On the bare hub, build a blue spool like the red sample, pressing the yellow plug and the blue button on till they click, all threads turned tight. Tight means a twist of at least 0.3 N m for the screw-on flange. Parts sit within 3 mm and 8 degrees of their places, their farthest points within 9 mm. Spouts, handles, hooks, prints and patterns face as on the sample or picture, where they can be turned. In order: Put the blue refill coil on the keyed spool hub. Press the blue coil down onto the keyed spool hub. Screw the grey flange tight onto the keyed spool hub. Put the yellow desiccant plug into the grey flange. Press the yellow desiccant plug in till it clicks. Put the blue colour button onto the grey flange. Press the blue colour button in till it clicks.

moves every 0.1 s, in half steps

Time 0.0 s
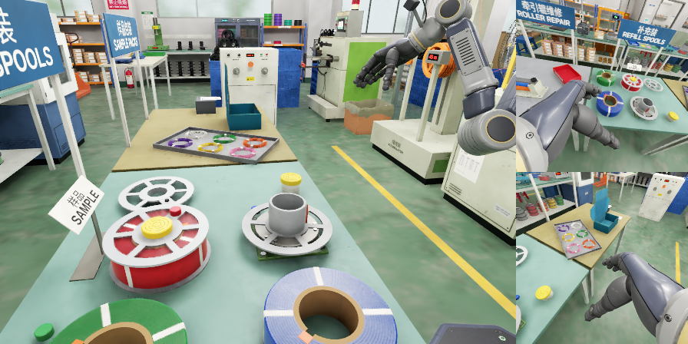C525 R580530465454586480465503594096t515488623i521606624m504606625r487607622l472604602e630549411 L596516310464569563589505546096t515512623i521394624m504394625r487393622l472396602e671552278

R501500502 L501498502
B502498503
B507494509
B515489518
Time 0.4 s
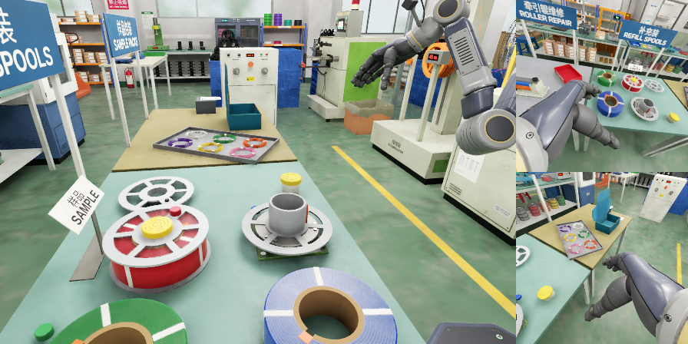C525 R577530464454586480464503593096t515488623i521606624m504606625r487607622l472604602e629549411 L596516310463569562588505548096t515512623i521394624m504394625r487393622l472396602e671552278

R499502506 L499500506 B522483528
L497500505 B529478537
B535474544
B541470551
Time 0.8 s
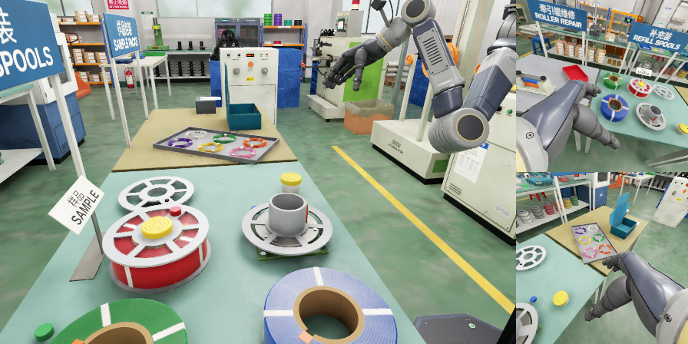C525 R554530460457586474453503588096t515488623i521606624m504606625r487607622l472604602e614549413 L592516309455569557581505558096t515512623i521394624m504394625r487393622l472396602e670552286

B545467557
B549465561
B552463565
B554462568
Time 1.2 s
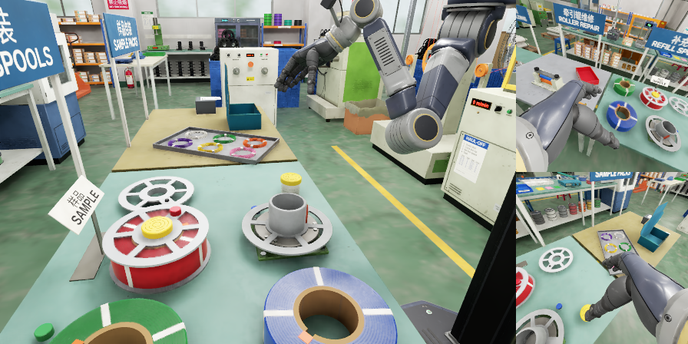C525 R519530447463586466436503577096t515488623i521606624m504606625r487607622l472604602e588549413 L586516306445569547568504573096t515512623i521394624m504394625r487393622l472396602e668552298

B555461568
B555461568
B553462567
B551464564
